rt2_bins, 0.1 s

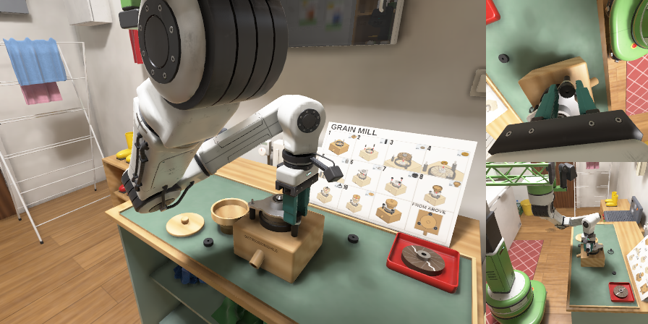R 632 35 169, 0 0 -100, -99 11 0, 35. Camera 149 -194 516, 73 57 -38, 61 -79 -3

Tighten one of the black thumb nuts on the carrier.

0 128 128 128 128 128 128 200
